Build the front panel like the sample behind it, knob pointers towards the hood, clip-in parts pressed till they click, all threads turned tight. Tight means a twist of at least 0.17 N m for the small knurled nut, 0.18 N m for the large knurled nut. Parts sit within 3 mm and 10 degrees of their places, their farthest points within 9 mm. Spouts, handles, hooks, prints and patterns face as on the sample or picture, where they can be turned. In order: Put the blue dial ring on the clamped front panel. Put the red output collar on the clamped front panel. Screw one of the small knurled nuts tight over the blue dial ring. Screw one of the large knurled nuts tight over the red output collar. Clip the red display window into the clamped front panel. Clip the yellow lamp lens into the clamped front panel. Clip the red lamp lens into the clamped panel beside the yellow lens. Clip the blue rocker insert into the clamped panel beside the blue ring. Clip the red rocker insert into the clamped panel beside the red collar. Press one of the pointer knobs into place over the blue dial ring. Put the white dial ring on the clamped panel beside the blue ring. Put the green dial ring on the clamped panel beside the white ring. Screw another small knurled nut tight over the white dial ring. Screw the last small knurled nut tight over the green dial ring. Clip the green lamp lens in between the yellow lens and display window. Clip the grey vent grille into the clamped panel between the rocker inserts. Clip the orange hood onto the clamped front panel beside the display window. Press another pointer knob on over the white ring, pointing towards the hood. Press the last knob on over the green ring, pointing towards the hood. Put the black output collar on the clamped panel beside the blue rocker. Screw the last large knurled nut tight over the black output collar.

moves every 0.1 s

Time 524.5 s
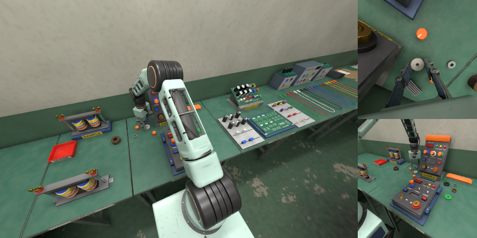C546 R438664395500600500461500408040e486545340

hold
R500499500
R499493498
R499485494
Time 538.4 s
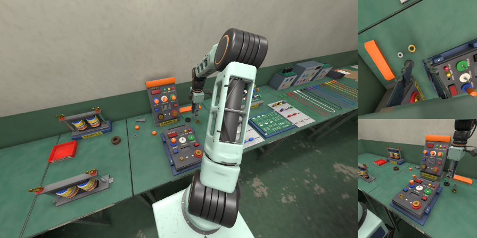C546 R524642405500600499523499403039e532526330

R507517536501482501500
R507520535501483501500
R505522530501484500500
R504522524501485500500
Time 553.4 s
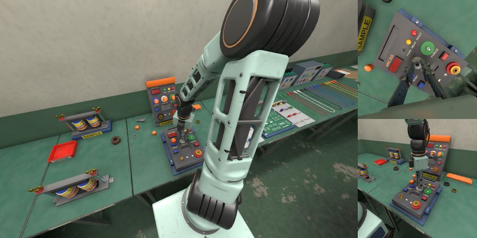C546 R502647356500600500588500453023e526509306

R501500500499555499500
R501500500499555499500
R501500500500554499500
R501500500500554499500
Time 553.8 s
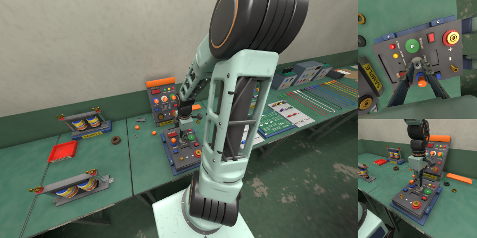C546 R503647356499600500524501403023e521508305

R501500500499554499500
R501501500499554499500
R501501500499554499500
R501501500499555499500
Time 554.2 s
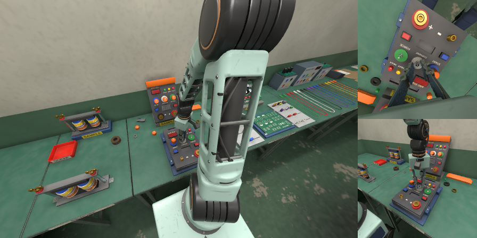C546 R502647356499600501445500416023e516508304

R501501500499554499500
R501501500499554499500
R501501500500554499500
R501501500500555499500
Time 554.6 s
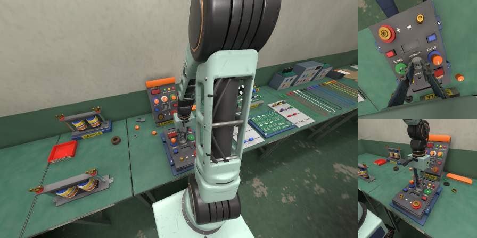C546 R502647356499600500401499485023e512508304

R501501500500554499500
R501501500499555499500
R502501500499554499500
R502501500500555498500
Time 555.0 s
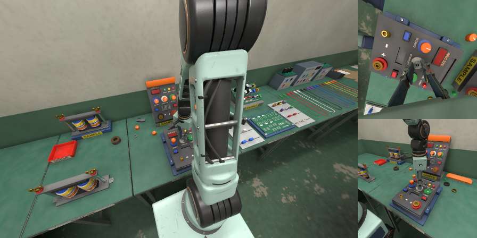C546 R502647356499600500422499563023e508508303

R502501500500554498500
R502501500499553498500
R502501500499554499500
R502501500500554499500
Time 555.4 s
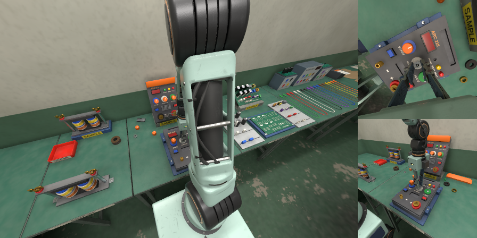C546 R502647356499600500493500600023e504508302

R502501500500555498500e491502499
R502501500499555498500
R502501500500554499500
R502501500500554499500
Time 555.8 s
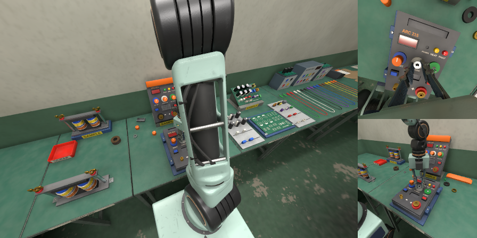C546 R502647356499600500569500573023e499509302

R502501500500554499500
R502500500500546498500
R502500500500536498500
R502500500500520499500
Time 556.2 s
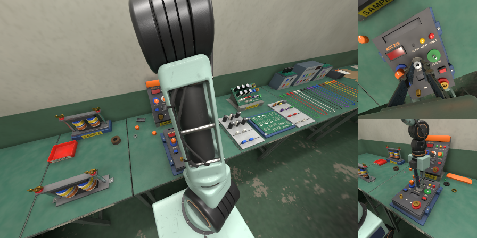C546 R502647356499600500599501511023e494510301

hold
hold
R502500500500497499511
R502500500500493499500
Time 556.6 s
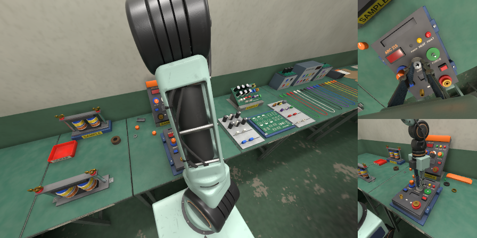C546 R502647356499600500600501506023e494510301

R501501500500482499500
R500501500500470500500
R500500500500458500500
R500500500499449501500
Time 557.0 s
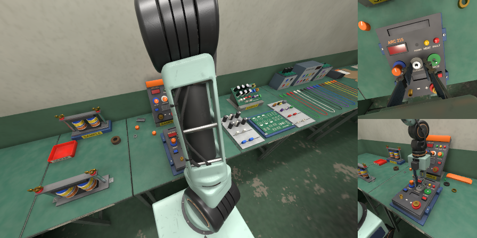C546 R503647356500600500588500548034e497509301

R500500500499446501500
R500500500500446501500
R500500499500446501500
R500500500500445500500
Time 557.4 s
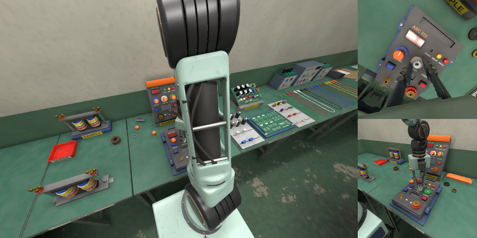C546 R503647356500600500524500597034e502509302

R500500500500446500500
R499500500500446501500
R500500500500446501500
R500500500500446501500
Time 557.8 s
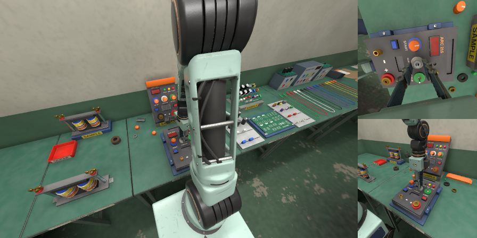C546 R503647356500600500453500588034e506508303

R500500500499446501500
R500500500499447500500
R500500500500447500500
R500500500500446501500
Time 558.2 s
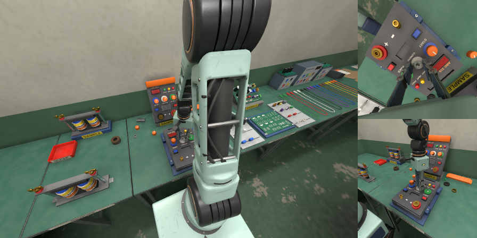C546 R503647356500600500401500516034e510508304

R500500499500445501500
R500500500500446501500
R500500500500446501500
R500500500500445500500
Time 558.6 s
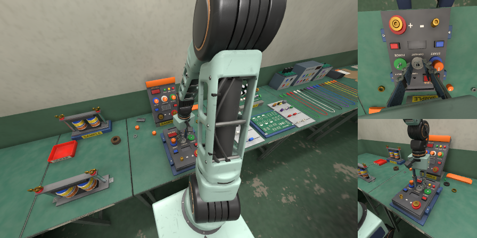C546 R503647356500600500416500446034e515508304

R499500500500446500500
R499500500500446501500
R500500500500446501500
R500500500500446500500
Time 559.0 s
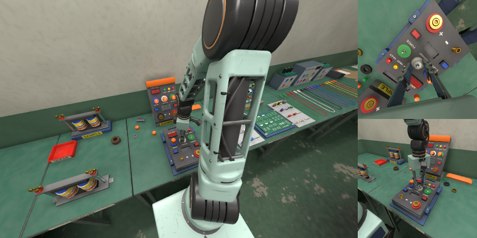C546 R502647356500600500493500400034e519508305

R500500500500445500500
R500500500500446501500
R500500500500445501500
R500500500500446501500
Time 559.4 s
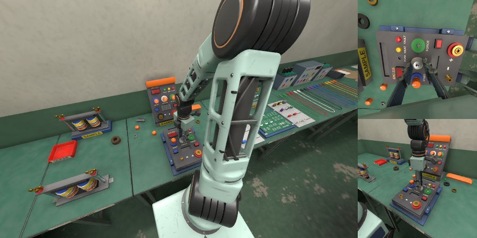C546 R503647356500600500570500428034e524509306

R500500500500446501500
R500499500500448501500
R500500500500454501500
R500500500501464500500
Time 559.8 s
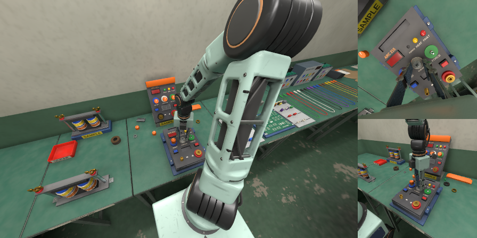C546 R503647356500600500600500497034e529510307

R500500500501480500500
R499500500500494500500
hold
hold
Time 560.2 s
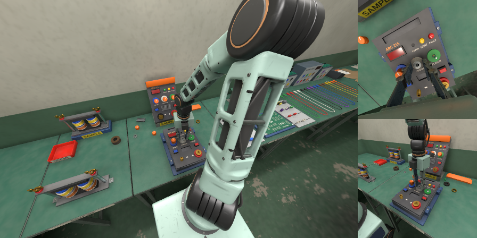C546 R502647356500600500599500516034e530510307

R500500500500503500481
R500500500500507500500
R500500500500517500500
R501500500500529500500
